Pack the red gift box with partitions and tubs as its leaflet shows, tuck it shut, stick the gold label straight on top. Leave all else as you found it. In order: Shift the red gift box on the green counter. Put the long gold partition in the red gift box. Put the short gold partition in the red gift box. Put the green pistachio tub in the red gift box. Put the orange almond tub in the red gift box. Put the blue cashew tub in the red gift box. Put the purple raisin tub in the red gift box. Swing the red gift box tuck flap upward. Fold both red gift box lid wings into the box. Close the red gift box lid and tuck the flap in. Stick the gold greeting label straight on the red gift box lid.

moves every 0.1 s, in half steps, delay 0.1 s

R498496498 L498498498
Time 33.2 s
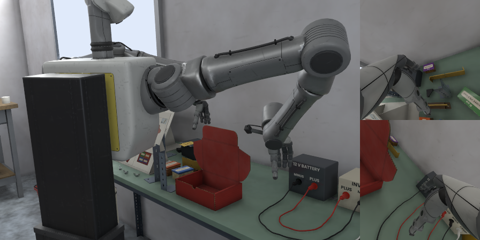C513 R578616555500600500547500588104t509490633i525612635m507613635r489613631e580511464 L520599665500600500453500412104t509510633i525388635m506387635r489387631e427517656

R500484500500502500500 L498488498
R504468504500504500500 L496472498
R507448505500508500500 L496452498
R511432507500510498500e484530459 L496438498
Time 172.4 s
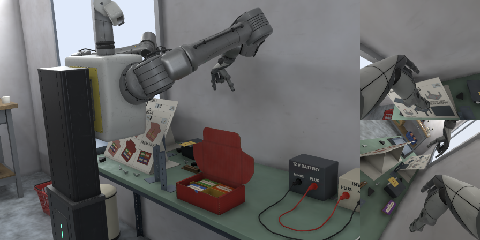C513 R548563692522596517437501578066t510495634i516607636m506547580r489543571e562497581 L478556755500600500449500414057t510499634i516399636m507453580r489457571e377525727

R494580541
R497584514
R500574500
R500560496
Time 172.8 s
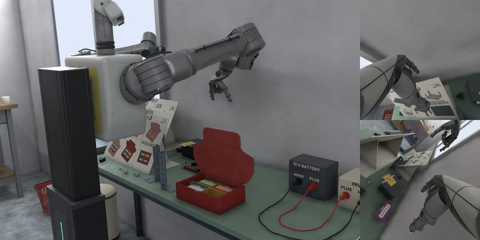C513 R546579703523596517438501578065t510496634i516607636m506547580r489543571e560509593 L478556755500600500449500414057t510499634i516399636m507453580r489457571e377525727

R500540496
R500526496
R500510496
hold
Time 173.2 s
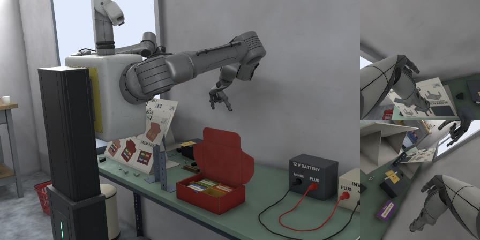C513 R547589703523596518438500578065t510496634i516607636m506547580r489543571e561515594 L478556755500600500449500414057t510499634i516399636m507453580r489457571e377525727

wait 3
R500498496
hold
hold
R500518496t500499500i500501500
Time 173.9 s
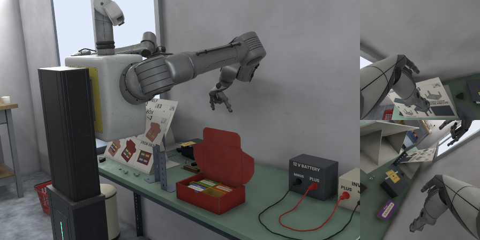C513 R547590702523596518438500578065t510496634i516607636m506547580r489543571e561515594 L478556755500600500449500414057t510499634i516399636m507453580r489457571e377525727

R500542498
R502566498
R504578500
R502588498
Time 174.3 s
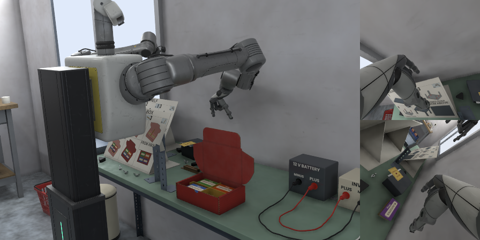C513 R547601703523596518438501578067t509495634i516608635m506547580r489543571e561521595 L478556755500600500449500414057t510499634i516399636m507453580r489457571e377525727

R500588498
R500576496
R500560498
R500540498
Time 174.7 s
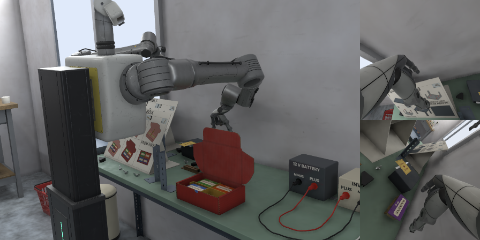C513 R548619703523596518438500578067t509495634i516608635m506547580r489543571e560535597 L478556755500600500449500414057t510499634i516399636m507453580r489457571e377525727

R498526496
R500510496
hold
hold
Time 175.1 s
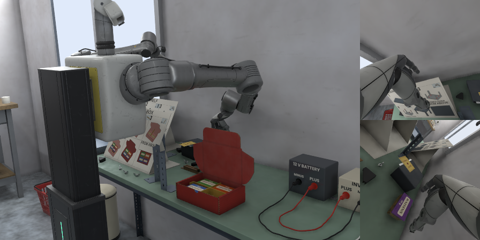C513 R547624703523596518437500578067t509495634i516608635m506547580r489543571e559540598 L478556755500600500449500414057t510499634i516399636m507453580r489457571e377525727

hold
R500514496
R500532496
R497550494
R497558494
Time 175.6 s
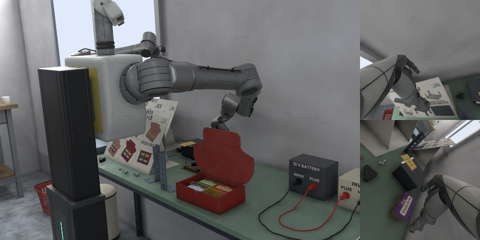C513 R547629703523596518437500578067t509495634i516608635m506547580r489543571e559543598 L478556755500600500449500414057t510499634i516399636m507453580r489457571e377525727

R499556494
R500546496
R498532496
R498518496
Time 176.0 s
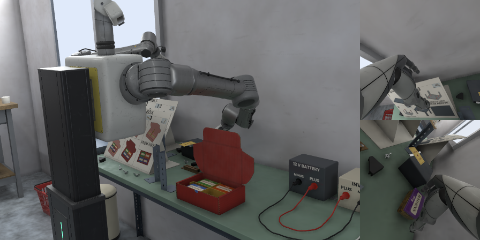C513 R547641702523596518437500578067t509495634i516608635m506547580r489543571e556554598 L478556755500600500449500414057t510499634i516399636m507453580r489457571e377525727

R500508496
hold
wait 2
Rt500502500i500497500
Rt501506500i500493500
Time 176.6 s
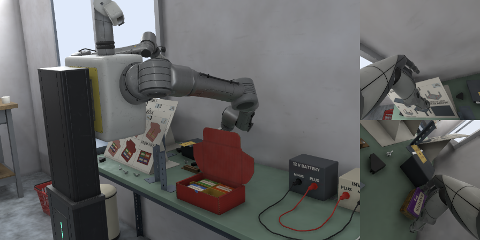C513 R547643702523596518437500578067t509495634i516608635m506547580r489543571e556556598 L478556755500600500449500414057t510499634i516399636m507453580r489457571e377525727

Rt501508500i500490500
Rt502510500i500490500
Rt500501500i500498500
Rt500505501i500494501m500500498r500501499
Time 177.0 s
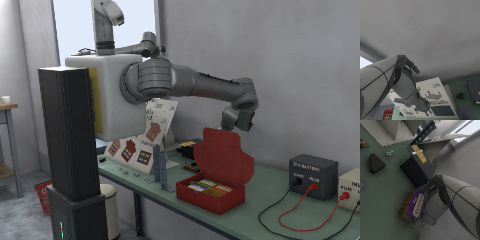C513 R547643702523596518437500578054t511503634i516598636m506547580r489543571e556556598 L478556755500600500449500414057t510499634i516399636m507453580r489457571e377525727

Rt500511501i501488501m500500496r500500497
Rt500514500i501486500r500500497
Rt500514500m500500497r500500497
Rt500514500m500500497r500500497
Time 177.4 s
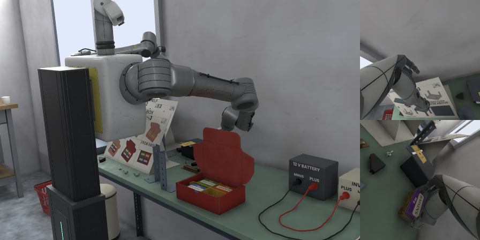C513 R547643702523596518437500578053t511503634i517596636m506547576r489543568e556556598 L478556755500600500449500414057t510499634i516399636m507453580r489457571e377525727

Rt500514500m500500497r500500497
Rt500514500m500500497r500501497
Rt500513500m500500497r500501497
R498492498t500513500m500500497r500501497
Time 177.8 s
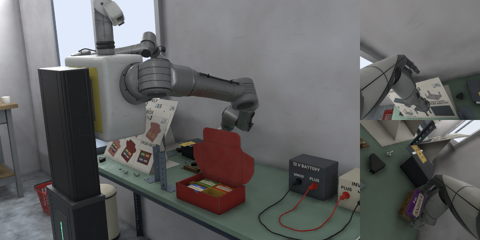C513 R547643702523596518438500578052t511504634i517597636m507547572r489544564e556556598 L478556755500600500449500414057t510499634i516399636m507453580r489457571e377525727

R498480498t500513500m500500497r500501497
R500464496t500513500m500501497
R500448496t500513500r500501499
R500430496t500513500r500502499
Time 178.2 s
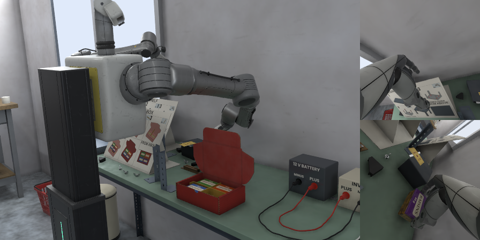C513 R547638702523596518438500578053t511503634i517597636m507548568r489545561e557553598 L478556755500600500449500414057t510499634i516399636m507453580r489457571e377525727

R500414498t500513500
R498402498t500513500
R498396496t500513500
R500394496t500513500
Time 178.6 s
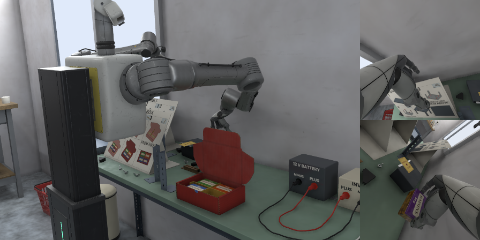C513 R547619702523595518438500578053t511503634i517597636m507548568r489547560e560538597 L478556755500600500449500414057t510499634i516399636m507453580r489457571e377525727

R500392496t500513500
R500392496t500513500
R502394498t500513500
R500396498t500513500
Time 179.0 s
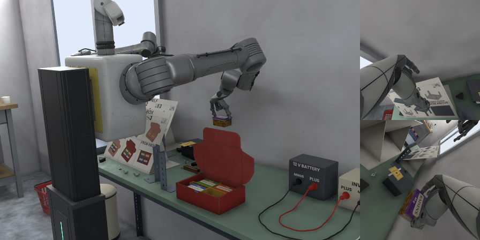C513 R547596702523596518438500578053t511503634i517596636m507548568r489547560e561521594 L478556755500600500449500414057t510499634i516399636m507453580r489457571e377525727

R500396496t500513501
R498406496t500513501
R500420496t501514500
R500438498t501514500
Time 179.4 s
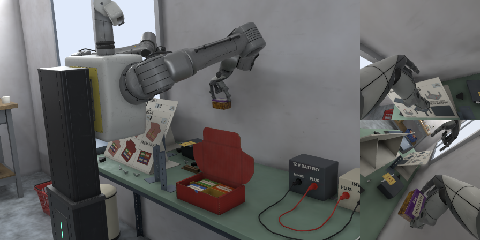C513 R547575702523596518438500578053t511503634i517596636m507548568r489547560e560507592 L478556755500600500449500414057t510499634i516399636m507453580r489457571e377525727

R502454498t501514500
R502472496t501513500
R500488496t501513500
Rt501513500
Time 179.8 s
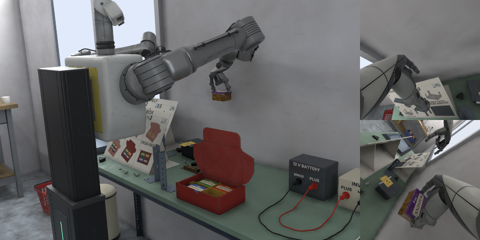C513 R547567702523596518438500578053t511504634i517597636m507548568r489547560e559502591 L478556755500600500449500414057t510499634i516399636m507453580r489457571e377525727

Rt501513500
Rt501513501
Rt501513501 B498498500
Rt501513501 B493493499
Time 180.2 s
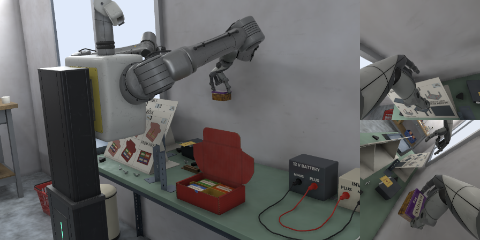C513 R547567702523596518438500578053t511503634i517596636m507548568r489547560e559502591 L478556755500600500449500414057t510499634i516399636m507453580r489457571e377525727

Rt501514500 B485486497
Rt501514500 B477478496
Rt501513500 B470471495
B464465494
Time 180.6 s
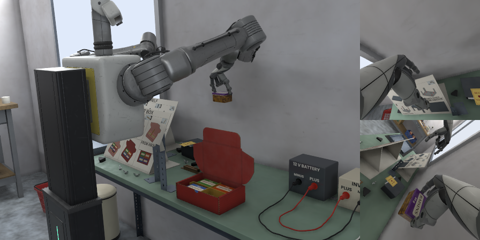C513 R547568691523596517438501579053t511504634i517597636m507548568r489547560e558502581 L478556744500600499448499415057t510499634i516399636m507453580r489457571e377525719

B459461493
B455458493
B453455492
B452454492
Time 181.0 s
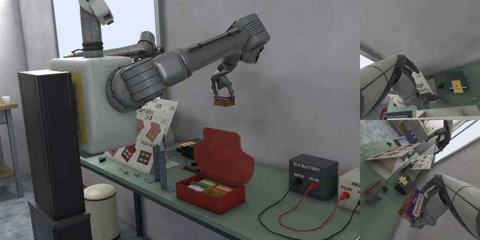C513 R546567663523596517440500580053t511504634i517597636m507548568r489547560e555502555 L479556717500600500446499416057t510499634i516399636m507453580r489457571e377525696

B452455492
B454456492
B457459493
B462464494
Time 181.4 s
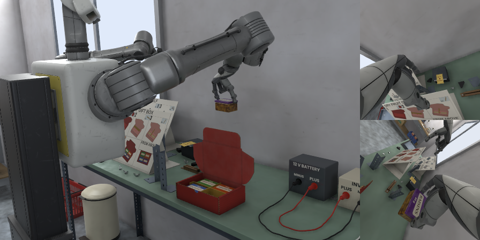C513 R545567632524596517442500581053t511504634i517597636m507548568r489547560e551502524 L478556688500600500444500417057t510499634i516399636m507453580r489457571e376525669

B467469494
B474475495
B481482497
B489489498
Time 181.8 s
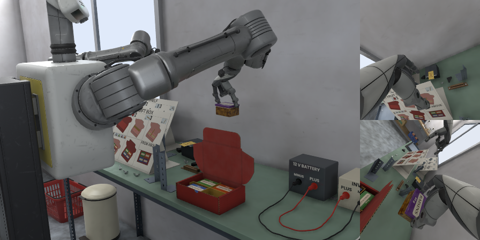C513 R543567611524596517443500582053t511504634i517597636m507548568r489547560e547502502 L478556668500600500443500418057t510499634i516399636m507453580r489457571e375526650

hold
hold
hold
hold
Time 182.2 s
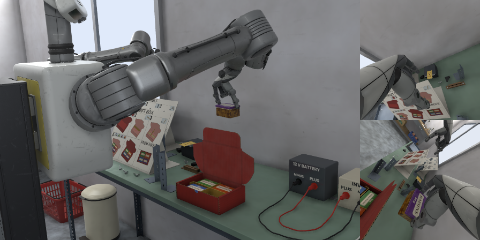C513 R543568610524596516443500582053t511504634i517597636m507548568r489547560e546502498 L478556667500600500443499418057t510499634i516399636m507453580r489457571e375526646

hold
hold
R499496494
hold
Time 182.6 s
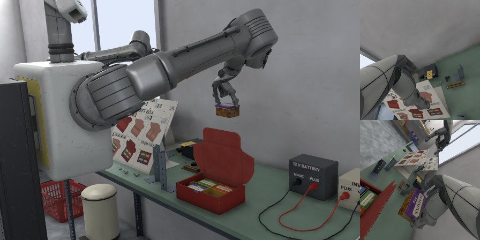C513 R543567609524596516443500582053t511504634i517597636m507548568r489547560e546502497 L478556666500600500443500418057t510499634i516399636m507453580r489457571e375525646

hold
hold
R490496475500498500500
R480496454500496500500
